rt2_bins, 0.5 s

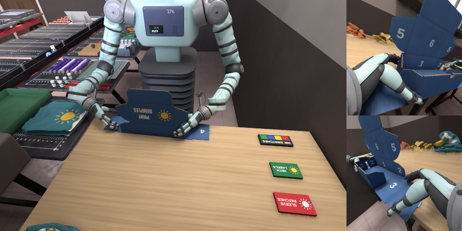R 424 -180 23, -27 74 -61, 94 35 0, 81, tips 13 -11 103, 18 89 104, 3 90 105. L 442 92 24, 2 -91 -42, -99 4 -12, 81, tips 14 17 100, 18 -99 98, 4 -95 102. Base. Camera 1010 164 562, -76 -11 -64, -12 99 -3

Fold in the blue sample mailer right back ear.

0 135 152 128 128 128 130 0 128 128 128 128 128 128 128 128 128 128 128 128 128 128 128 0 128 128 128 128 128 128 128 128 128 128 128 128
